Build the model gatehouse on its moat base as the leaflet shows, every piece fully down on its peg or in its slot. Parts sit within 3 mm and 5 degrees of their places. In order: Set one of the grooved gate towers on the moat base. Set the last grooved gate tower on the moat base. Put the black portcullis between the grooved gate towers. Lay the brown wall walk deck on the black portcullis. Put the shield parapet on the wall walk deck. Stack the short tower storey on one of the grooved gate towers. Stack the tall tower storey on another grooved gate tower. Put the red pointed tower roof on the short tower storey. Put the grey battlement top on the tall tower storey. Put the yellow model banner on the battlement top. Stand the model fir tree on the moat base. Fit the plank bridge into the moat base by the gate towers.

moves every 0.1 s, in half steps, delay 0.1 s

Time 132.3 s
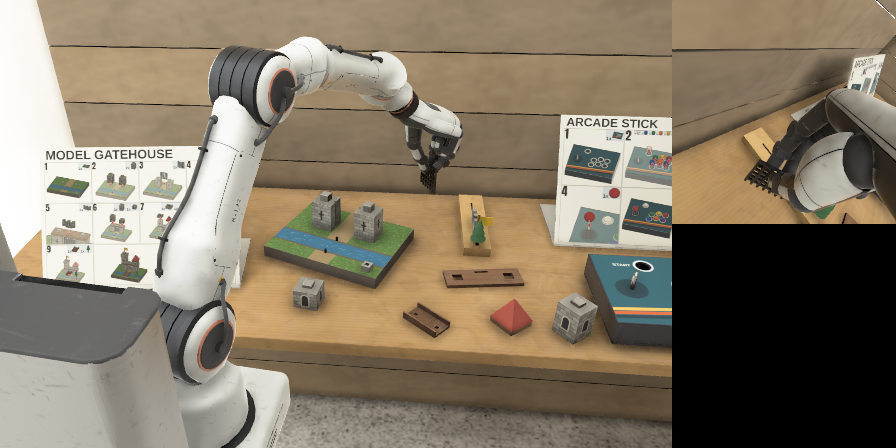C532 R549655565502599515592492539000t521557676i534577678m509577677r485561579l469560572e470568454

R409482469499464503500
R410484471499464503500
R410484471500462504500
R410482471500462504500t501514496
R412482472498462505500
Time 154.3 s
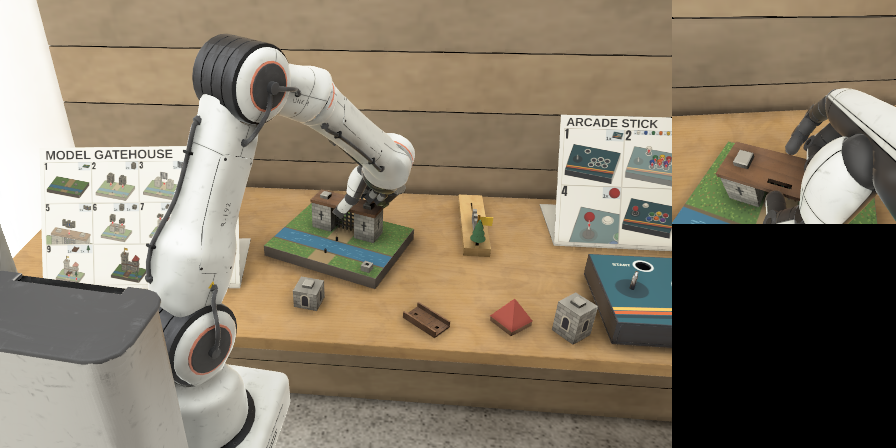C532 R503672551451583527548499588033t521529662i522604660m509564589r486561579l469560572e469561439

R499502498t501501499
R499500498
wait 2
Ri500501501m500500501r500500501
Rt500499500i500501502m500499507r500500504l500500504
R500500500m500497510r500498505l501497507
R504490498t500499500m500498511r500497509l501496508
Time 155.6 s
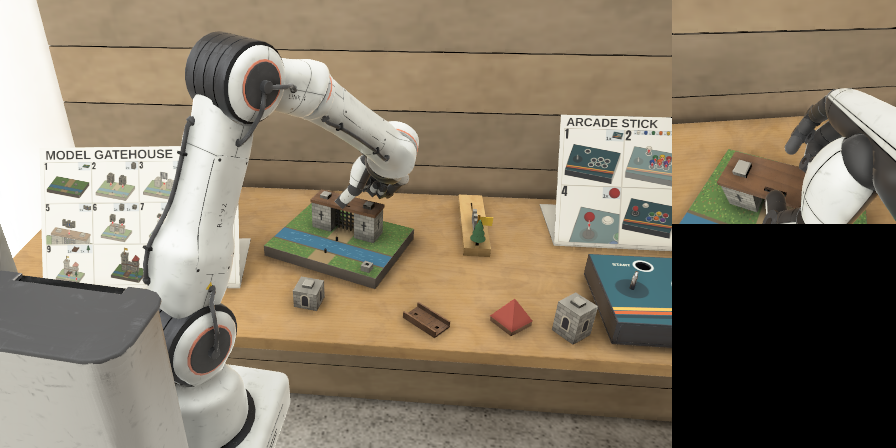C532 R505662550451582528548499588033t522529661i522605662m509562605r486558592l470555584e466559434

R512452492r500499502
Rr500499501
hold
hold
hold
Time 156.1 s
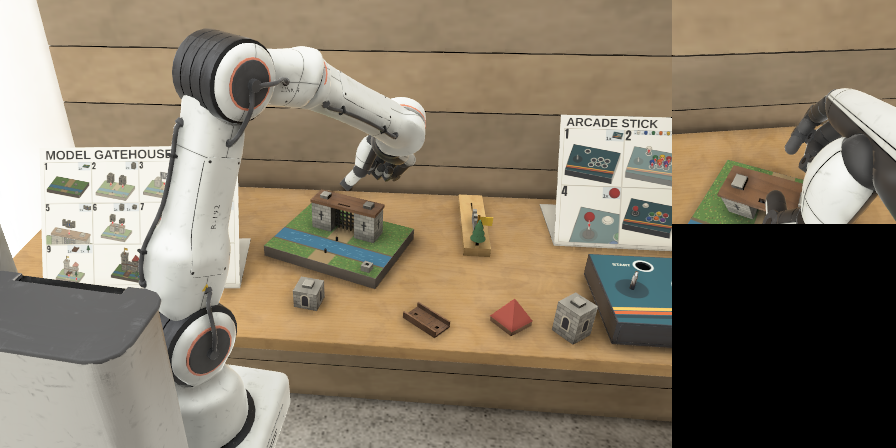C532 R507654549451583528548499588033t522529661i522605662m509562605r486557594l470556584e464558432

hold
Rt500499501i500502502m500500501
Rt501491508i501511510m499501516
Rt501476515i503527515m498513544
Rt501466513i506535511m499553564
Rt499469505i508527503m501582549
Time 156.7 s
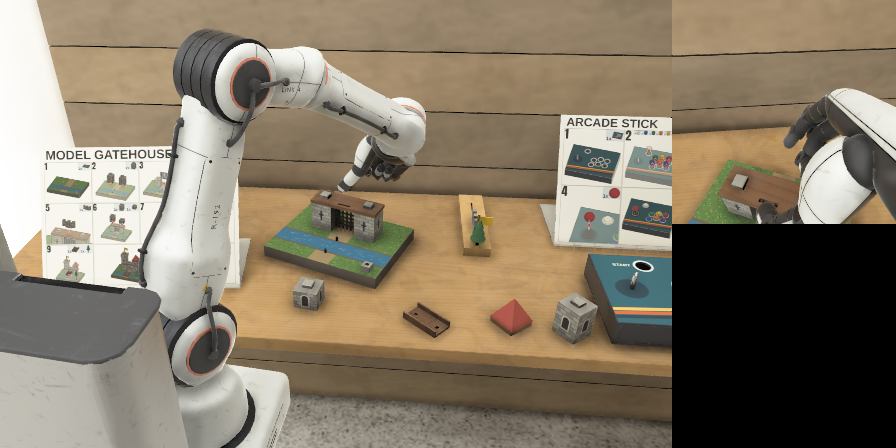C532 R507654549451582528548499588067t523510674i524628677m507569642r486557594l470556584e464558432

Rt499481500i508512500m502557523
Rt499492499i505504499m502531502
Rm501513499
hold
hold
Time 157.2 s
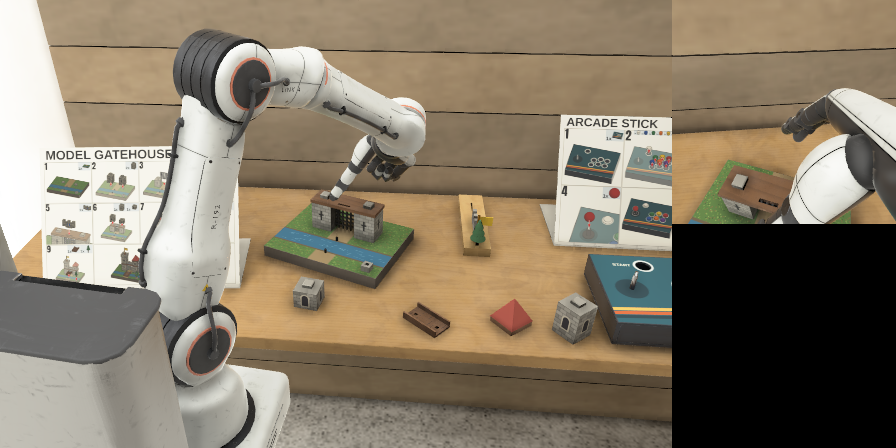C532 R507654549451582528548499588136t522485675i533645678m509649678r486557594l470556584e464558432

hold
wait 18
R514470498498512495500t500507501i501500500m500497500
R532444498493526490500t500512501i500494500m500492500
R552448498492532488500t500515501i500491500m500487501
R564478500492532488500t499513500i500492499m500487500
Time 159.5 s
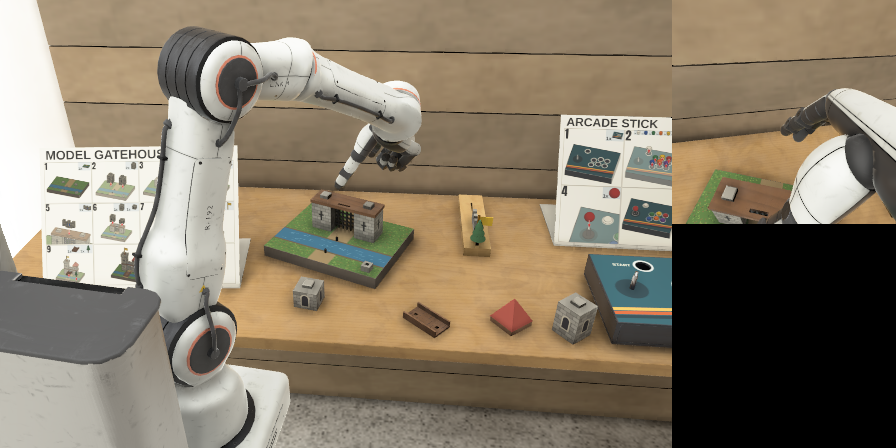C532 R512647549458585531558500581125t522495677i533639679m509643678r486557594l470556584e461556429

R560494501493528490500t499512500i500492499m500488500
R549498502494522492500t500513500i500490500m500488500
R542504501494518492500t500513500i500489500m500488500
R542504501494516492500t500511500i500489500m500488500
R542504501495516494500t500509500i500489500m500488500
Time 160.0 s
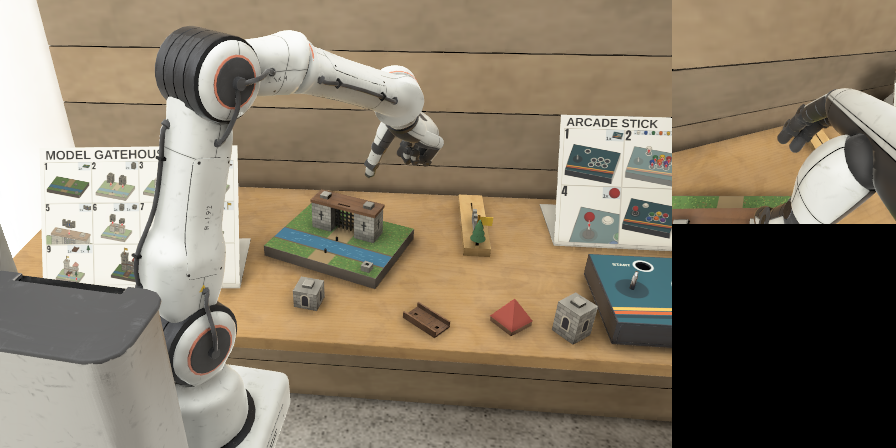C532 R529646549472590533575499566082t521518677i533621678m509620678r486557594l470556584e461556429

R542504501495516494500t500509500i500489500m500488500
R542504501495518494500t500508500i500488500m500488500
R540506501493518494500t500508500i500488500m500488500
R543506502493516494500t500509500i500488500m500488500
R542504501493516494500t500509500i500487500m500488500
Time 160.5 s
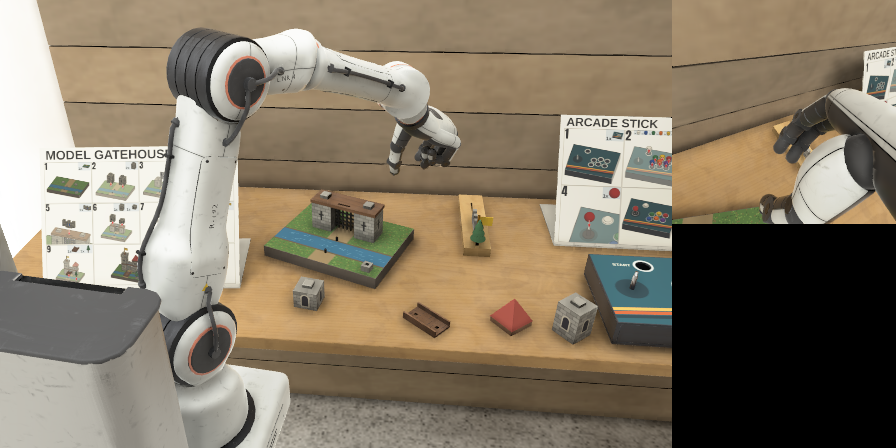C532 R539646550479592532584500554052t521529677i533603678m509602678r486557594l470556584e463557432

R544504500493518494500t500510500i500493500m500494500
R542504501493518494500t500504500i500494500m500495500
R542504501493518494500t500504500i500496500
R542506501493518494500t500503499i500497499m500498499
R543504502493516494500t501513497i499493498m500493498r500500497l500500498
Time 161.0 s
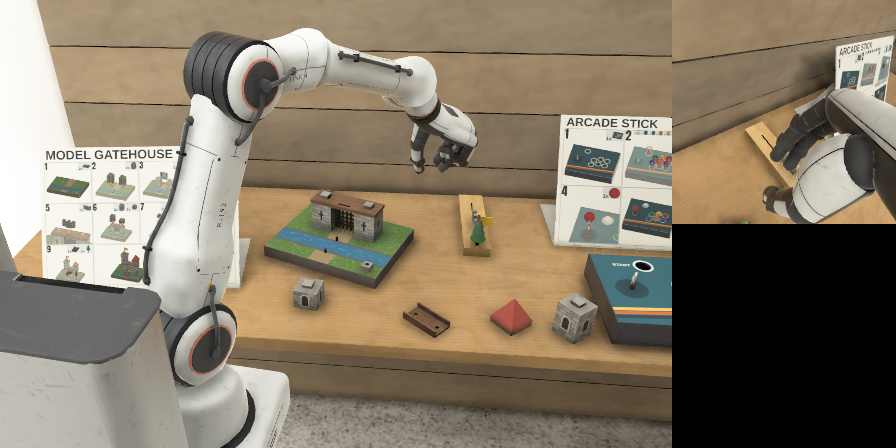C532 R551647550488595529591499540030t521540677i533591678m509591678r486557594l470556584e466560437

R542506501494516496500t500502500i500499500m500499500r499500500l500500501
R542504501494518496500t500507498i500497499m500497499r500500498l500500499
R542506501492518497500t499495502i501503501m500504501r500500502l501500501
R543506502491518495500m500503501
R543508502491518495500t500495501
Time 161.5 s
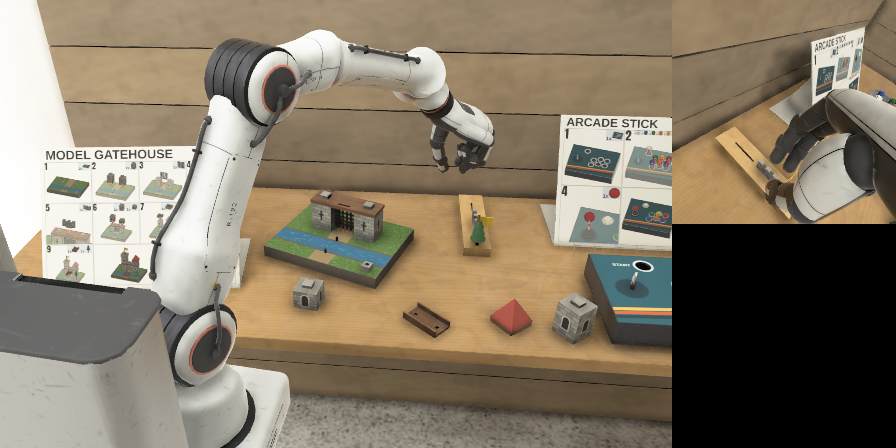C532 R563648551494597525597499526023t521545676i533589678m509589677r486557593l470556584e471563443

R537512503492516497500i500501500
R534518502492516497500
R533522500492516497500
R531524501492518497500
R525532502493518499500
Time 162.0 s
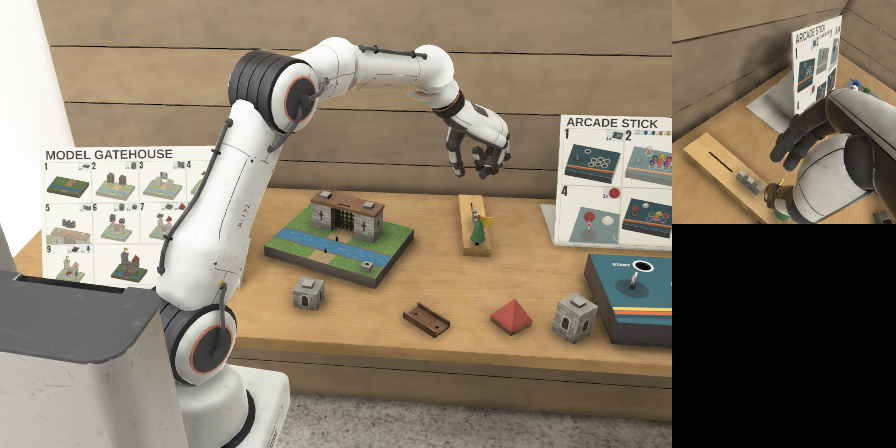C532 R575653551500598517600499509027t521542676i534590678m509591678r486557594l470556584e478571452

R517542503493516499500
R516548501493514499500
R513548500495514498500
R509548500495514498500
R501552502495512498500
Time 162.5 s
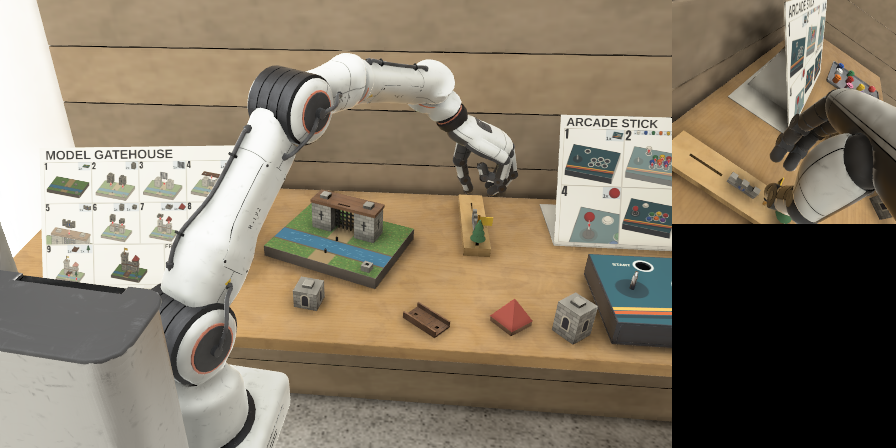C532 R579665551502599512600498495027t521542676i534590678m509591678r486557594l470556584e483579460

R498554501496512500500
R498552501496512500500
R500532500
hold
hold
